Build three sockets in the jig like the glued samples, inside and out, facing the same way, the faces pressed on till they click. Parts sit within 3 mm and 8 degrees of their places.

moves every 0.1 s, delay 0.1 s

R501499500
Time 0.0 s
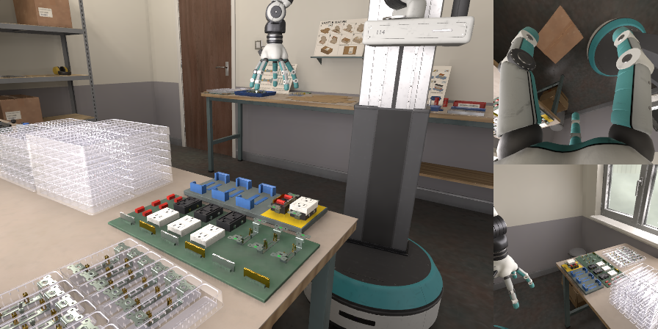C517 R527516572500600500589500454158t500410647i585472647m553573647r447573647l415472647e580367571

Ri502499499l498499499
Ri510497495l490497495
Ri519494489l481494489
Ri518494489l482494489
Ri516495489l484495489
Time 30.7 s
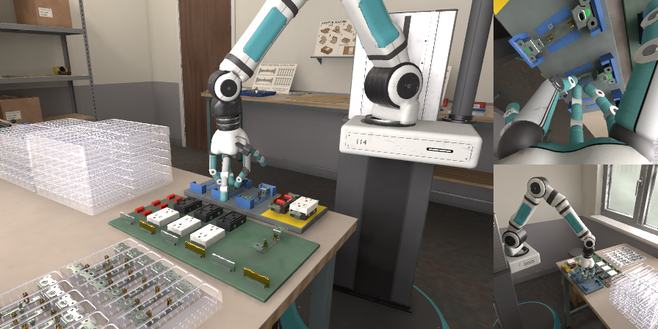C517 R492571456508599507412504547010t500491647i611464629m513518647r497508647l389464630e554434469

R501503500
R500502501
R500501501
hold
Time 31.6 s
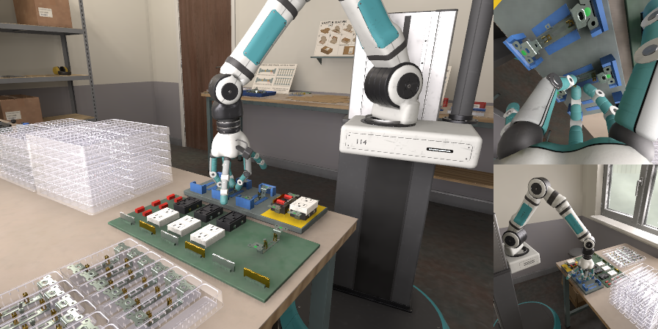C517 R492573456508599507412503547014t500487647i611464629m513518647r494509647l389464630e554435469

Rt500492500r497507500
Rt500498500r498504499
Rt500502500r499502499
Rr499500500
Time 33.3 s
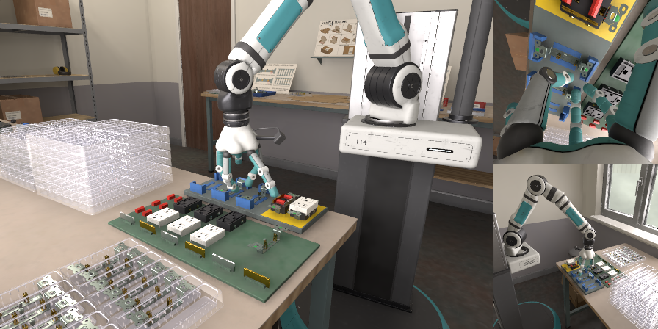C517 R497565437506600507410508457023t500481646i611464629m513518647r489515647l389464630e560432463

R508499472497459498500
R508499472497459498500
R509500472497459498500
R509500472497458498500
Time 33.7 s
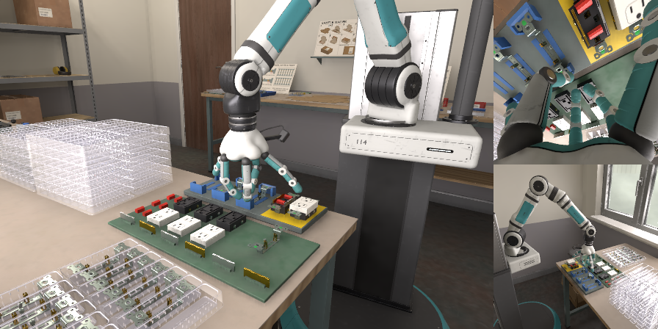C517 R501565424505600506454508411023t500481646i611464629m513518647r489515647l389464630e561433458

R508499472497458498500
R508499473497459498500
R509499473497459499500
R508499472497459499500
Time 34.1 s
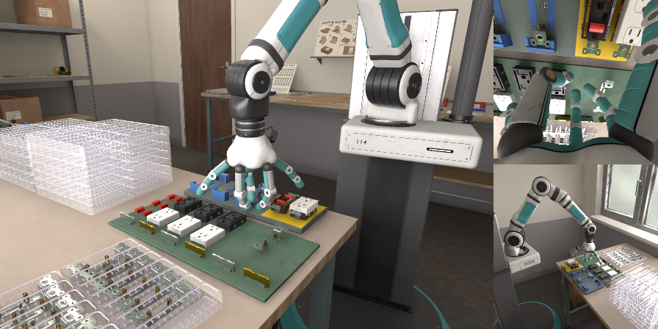C517 R504565411504600506517505402023t500481646i611464629m513518647r489515647l389464630e562434453

R508499472497459499500
R508499472498459499500
R508500474498460499500
R507501476498464499500
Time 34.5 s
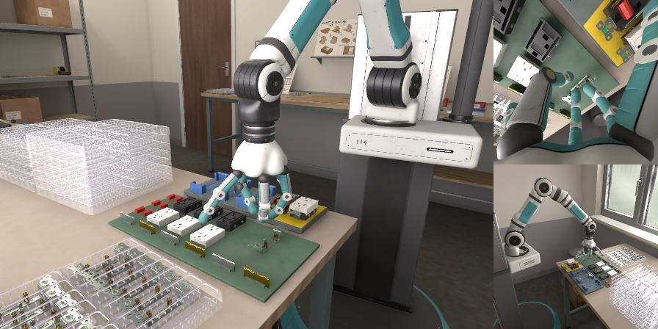C517 R508565398503600504573501432023t500481646i611464629m513518647r489515647l389464630e563436447

R506507483498474499500
R503512491499485500500
R501508497499494500500
R500502500
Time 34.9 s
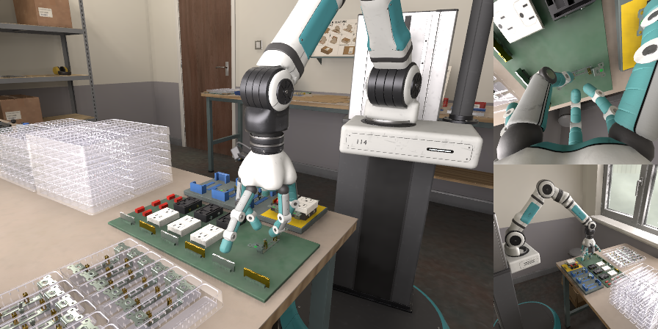C517 R510568390502600504594499467023t500481646i611464629m513518647r489515647l389464630e562439442

R500499501
hold
R500499501500500500500
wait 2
R500505501
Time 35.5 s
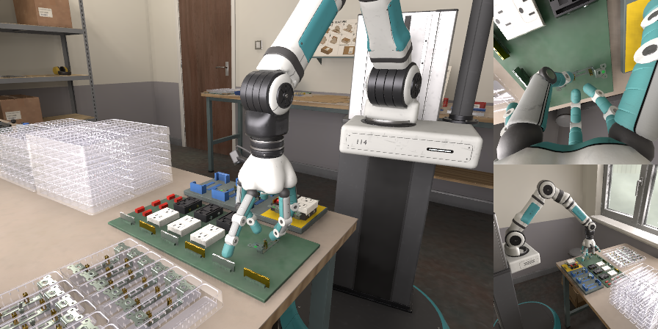C517 R510569389503600503595499468023t500481646i611464629m513518647r489515647l389464630e562439442

R500511500
R500512500
R501510501
hold
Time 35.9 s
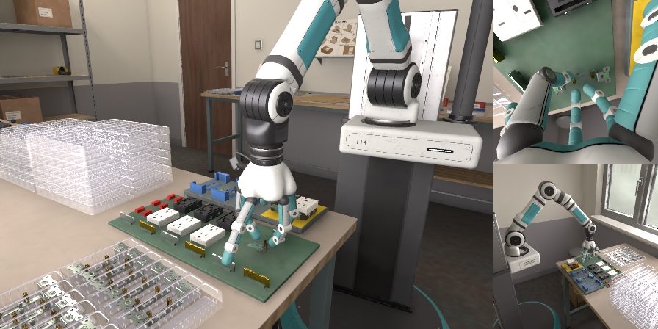C517 R510573389503600503595498468023t500481646i611464629m513518647r489515647l389464630e560441441

R500501501
hold
hold
Rt500508501r504494500
Rt500510501
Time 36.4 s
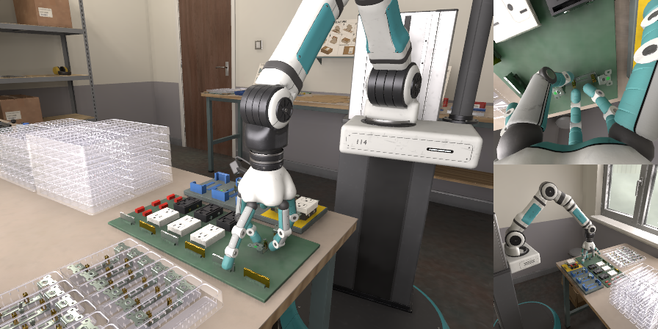C517 R510575389503600503595499468023t500481646i611464629m513518647r489515647l389464630e560442440

Rt500509500r504494500
Rt500505499r505493498
hold
Rt500503499r506491496
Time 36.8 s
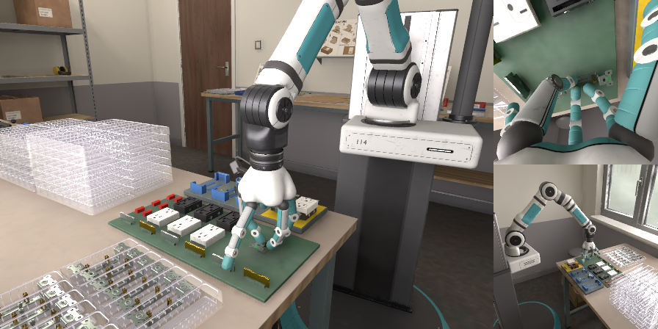C517 R510575389503600503595499468013t500490647i611464629m513518647r493510648l389464630e560442440

Rt500504498r507490494
Rt500506497r507488492
Rt500508496r508487491
Rt500510495r507487491
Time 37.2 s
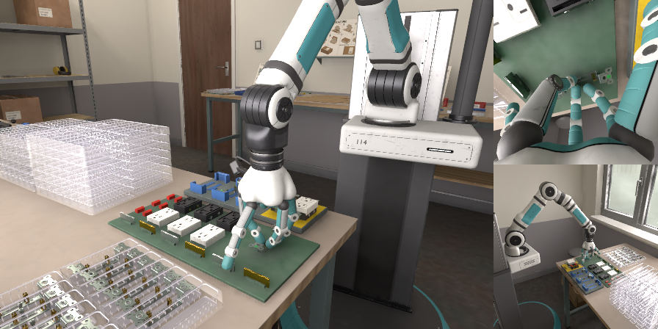C517 R510575389503600503595499468011t500490648i611464629m513518647r496507647l389464630e560442440

Rt500511494r506486491
hold
R500497501
R500486502500501500500
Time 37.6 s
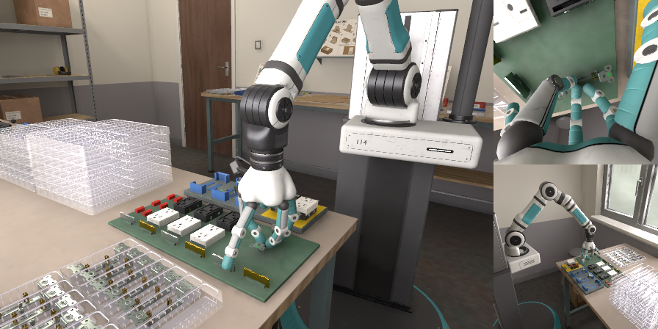C517 R510575389503600503595499468010t500490648i611464629m513518647r496507647l389464630e560442440

R498475505500505501500
R494472515500517501500
R490477526500530501500
R487487532500537501500
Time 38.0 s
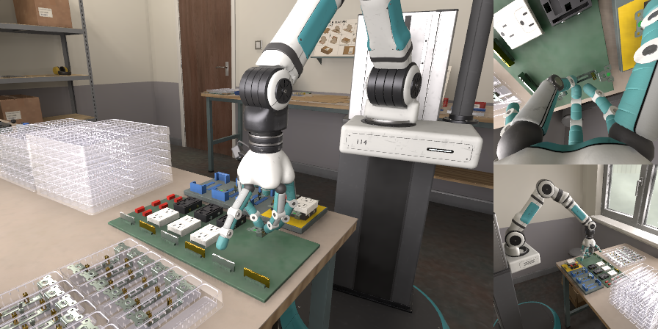C517 R508566392502600503590500456010t500491647i611464629m513518647r496507647l389464630e563438445

R485496535500540501500
R485499535500541501500
R485499535500541501500
R485499536500541501500
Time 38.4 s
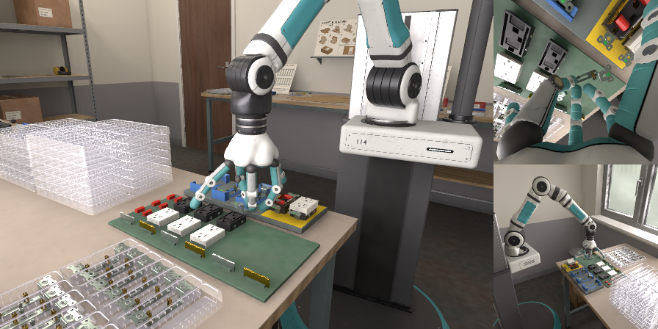C517 R502563407502600501549500413010t500491647i611464629m513518647r496507647l389464630e563434453

R486499536500541501500
R486499535500541501500
R485500535500541501500
R485499535500541501500
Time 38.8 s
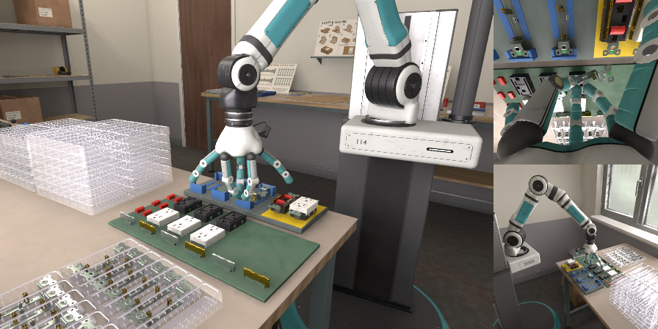C517 R496563423501600500487500401010t500491647i611464629m513518647r496507647l389464630e561432460

R486499536500541501500
R486499536499541501500
R485499535499541500500
R485499535499541500500
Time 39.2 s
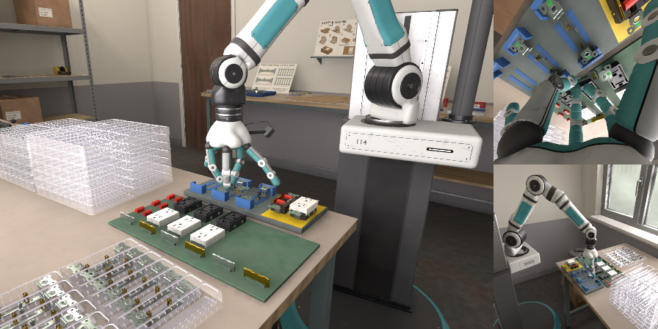C517 R489563438499600499430499429010t500491647i611464629m513518647r496507647l389464630e560432466

R486499535499541500500
R486499535499542500500
R486500535499541500500
R487502534499539500500
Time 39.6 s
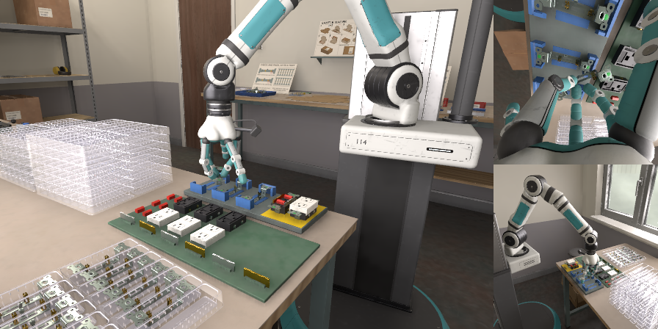C517 R482563454499600497401498485010t500491647i611464629m513518647r496507647l389464630e557432472

R488505530499535500500
R492512520500524500500
R496516511500512500500
R499511504500505500500
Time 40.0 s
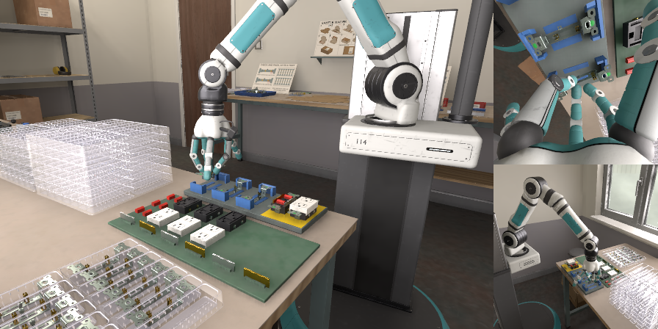C517 R477566467498600497406499535010t500491647i611464629m513518647r496507647l389464630e553434477

hold
R501499500
hold
hold
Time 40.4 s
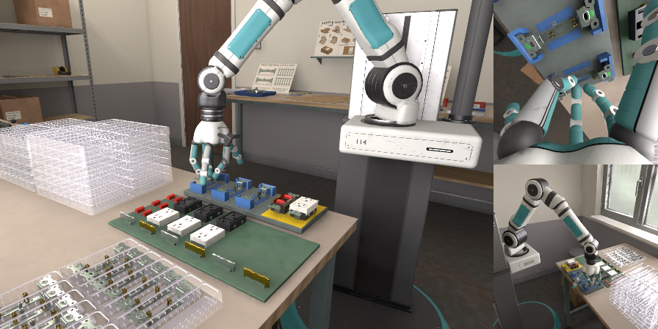C517 R477569468498600497408499540010t500491647i611464629m513518647r496507647l389464630e551436477

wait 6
R501503500498502498500
R501506500496504496500
R500506500497503497500
R501505500
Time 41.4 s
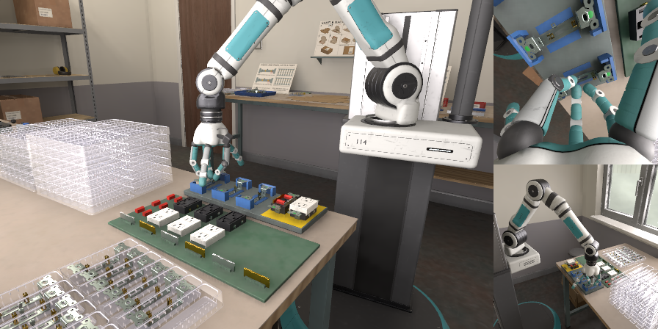C517 R477571467501600494409503542010t500491647i611464629m513518647r496507647l389464630e549437477

R501504500
R501502501
hold
R501500500
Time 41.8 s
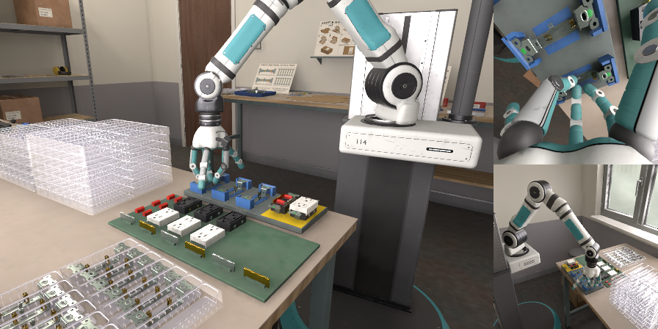C517 R477573467502600493410504543010t500491647i611464629m513518647r496507647l389464630e547438477

hold
hold
Rt500492500r496506501
Rt500490500
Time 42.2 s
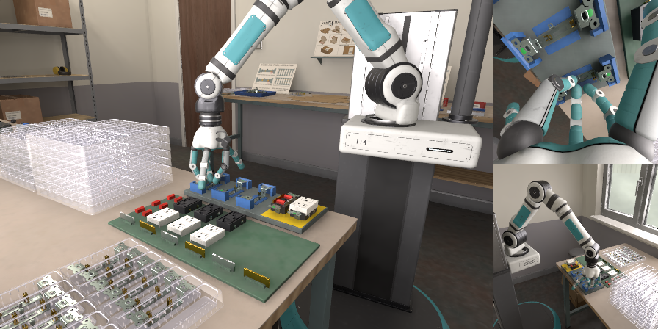C517 R477573467502600493410504543010t500491647i611464629m513518647r496507647l389464630e547438477

Rt500490499r496506501
Rt500490499r496506500
Rt500497500r496504500
Rt500501500r497502499
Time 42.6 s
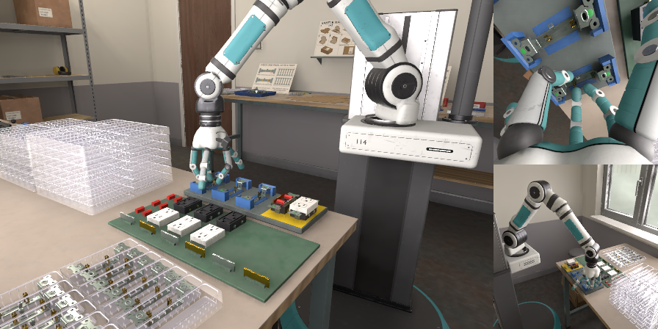C517 R477573467502600493410504543023t500479646i611464629m513518647r492513647l389464630e547438477

hold
Rt500503500
hold
hold
R501487500500498500500t500496500i501500500m501501500r497504500
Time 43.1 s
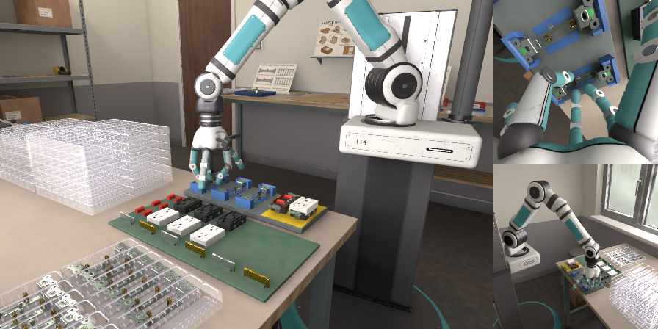C517 R477573467502600493410504543023t500481647i611464629m513518647r489515646l389464630e547438477

R500476498500493501500t500492500m503504500r495507500
R498479492500481502500t500489500i501500500m505506500r493509500
R497488487501468502500t500488500m506509500r493510501
R496495484501461502500m505507500
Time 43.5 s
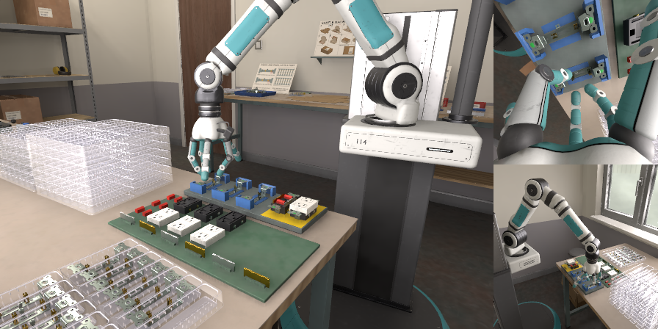C517 R476566466501600493404503529034t500475647i613463629m515521647r486520646l389464630e551435477

R495498484500460502500
R496499484500459502500m502502500r498502500
R496499484500459503500
R496499484500459503500
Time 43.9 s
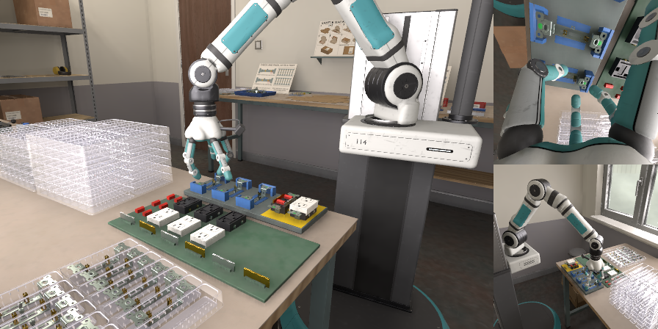C517 R474565459502600495405500468051t500466647i613463629m519527647r481527647l389464630e550436474

R496499485501460502500
R496499484501460502500
R496499484500459502500
R496499484500459502500
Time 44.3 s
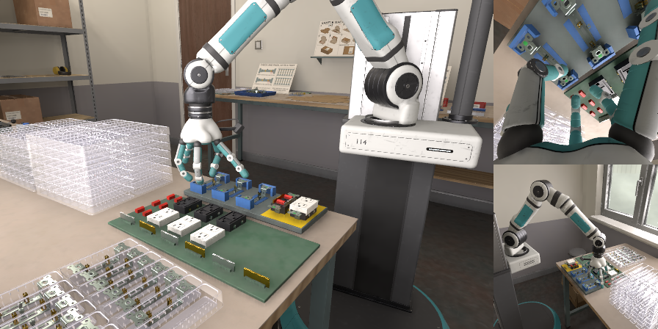C517 R472565452501600497442498418051t500466647i613463629m520527647r480527647l389464630e549438470

R496499484501459501500
R496499485501459501500
R496499485500459501500
R496499484500459501500
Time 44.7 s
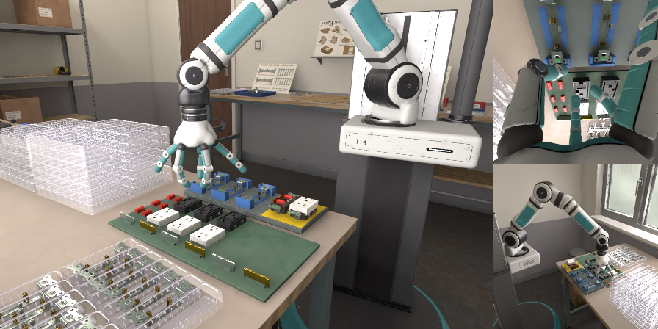C517 R469565444501600498503498400052t500466647i613463629m520527647r480527647l389464630e547440467

R496500484501460501500
R496500485501461501500
R497501486500463501500
R498506490500474501500
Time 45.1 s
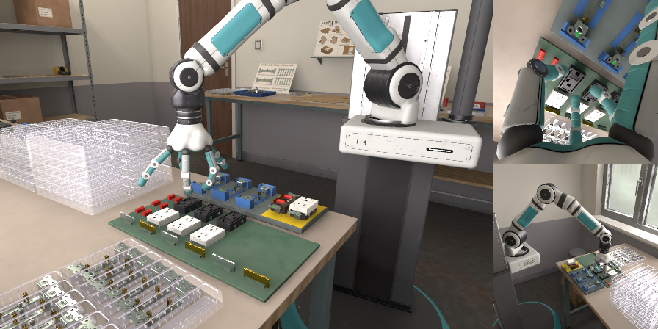C517 R467565437501600500561499421052t500466647i613463629m520527647r480527647l389464630e545442463

R499511495500485501500
R500508498500493500500
hold
hold
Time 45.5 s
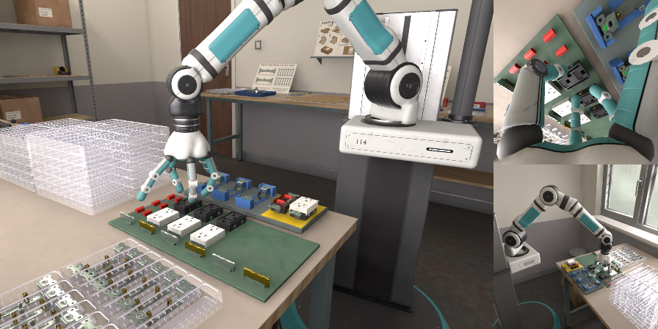C517 R466569434500600500581500441052t500466647i613463629m520527647r480527647l389464630e543445461

hold
hold
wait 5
R501505501
R501512501
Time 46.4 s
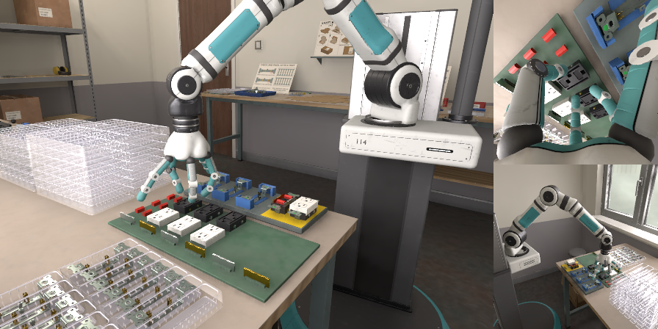C517 R466569434500600500580500441052t500466647i613463629m520527647r480527647l389464630e543445461

R501514500
R501511500
R501506501
hold
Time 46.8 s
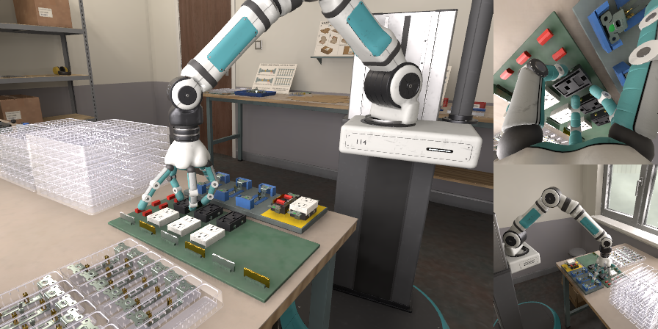C517 R466574434501600500580500441052t500466647i613463629m520527647r480527647l389464630e541447460

hold
hold
Rt500507500i502499497m497496501r503496501
hold
Ri502500498m497496500r503496500
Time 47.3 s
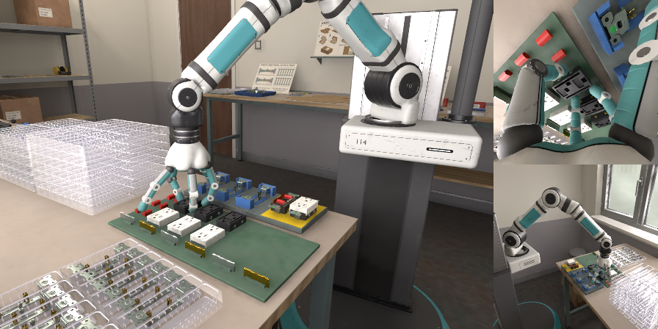C517 R466575434500600500580500441050t500467647i613463629m520527647r480527647l389464630e540447460

Rt500503500i498501501m497496499r503496499
Rt500503499m497495498r503496498
Rt500504499m495494498r505494498
Rt500505498m495493497r505493497
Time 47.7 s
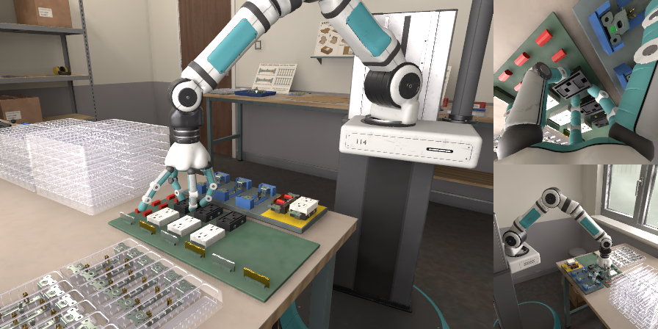C517 R466575434500600500580500441041t500472647i611464630m517524647r483524647l389464630e540447460

Rt500507498r505493497
Rt500508497m495493497r505493497
Rt500509496m496493497
hold
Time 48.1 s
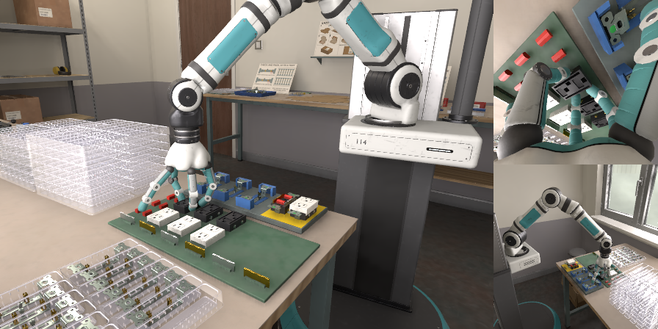C517 R466575434500600500580500441038t500472647i609465631m516522647r485522647l389464630e540447460

R501499500
R501497500
R501487501500502500500
R502476502500506500500
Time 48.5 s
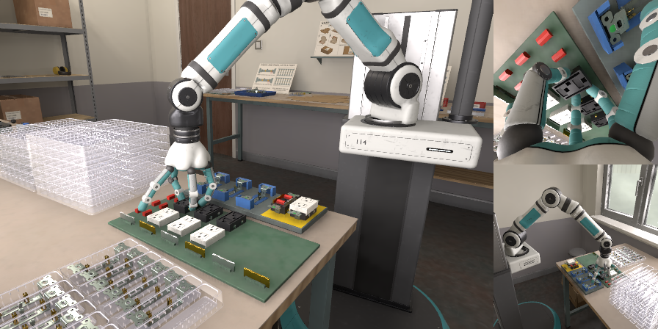C517 R466574434501600500580500440038t500472647i609465631m516522647r485522647l389464630e540447460

R505474504500517500500
R509478506500529500500
R511487508500536500500
R511495509500539500500
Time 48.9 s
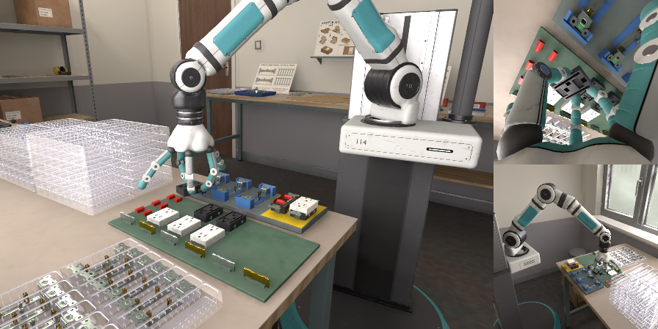C517 R469564436500600500556500417038t500472647i609465631m516522647r485522647l389464630e546442463

R511499509500539500500
R510499509500539500500
R510498509500539500500
R511499509500539500500
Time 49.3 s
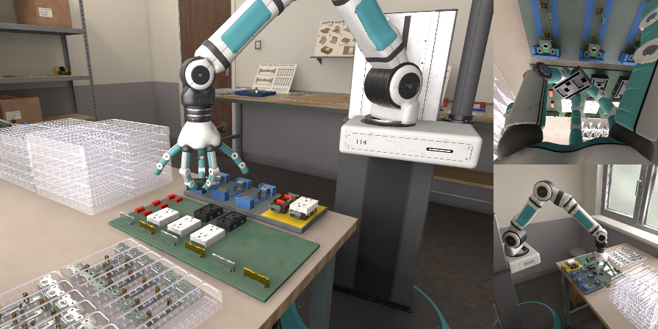C517 R473564440500600500499500400038t500472647i609465631m516522647r485522647l389464630e549439465

R511499509500540500500
R511499508500540500500
R511499508500539500500
R511499509500539500500
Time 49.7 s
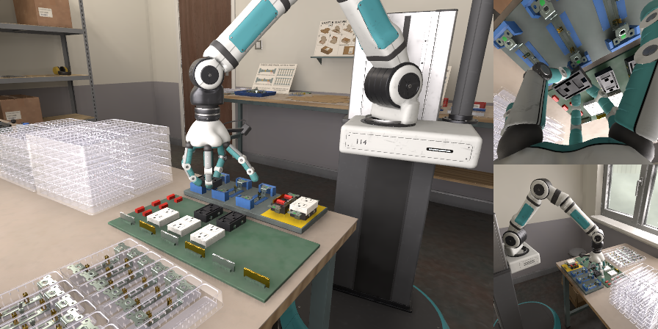C517 R478564443500600500441500419038t500472647i609465631m516522647r485522647l389464630e552436466

R511499509500539500500
R511499509500539500500
R511499509500539500500
R511499509500540499500
